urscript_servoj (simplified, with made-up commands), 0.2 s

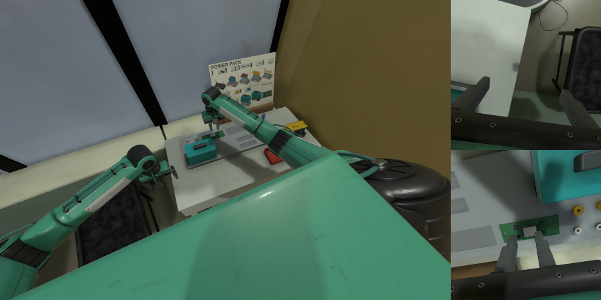R joints 43 21 -40 77 41 -101 34, 666 -206 858, 0 0 -100, 6 100 0, 28. L joints 43 34 -68 110 52 -96 67, 473 123 845, 0 0 -100, 0 100 0, 110. Torso joints 716. Base. Camera 120 -29 1495, 50 -23 -83, -41 -91 0
right: servoj([0.7567, 0.3696, -0.7007, 1.3437, 0.7098, -1.7603, 0.5984])
right: rq_move(191)
left: servoj([0.7470, 0.5871, -1.1795, 1.9244, 0.9050, -1.6727, 1.1648])
left: rq_move(0)
set_torso([0.716])
set_base([0.000, 0.000, 0.0000])

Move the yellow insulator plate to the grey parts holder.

right: servoj([0.7142, 0.4986, -0.6611, 1.4372, 0.7752, -1.7779, 0.5616])
left: servoj([0.7482, 0.5871, -1.1790, 1.9259, 0.9058, -1.6749, 1.1659])
set_torso([0.715])
set_base([0.000, 0.000, -0.0002])
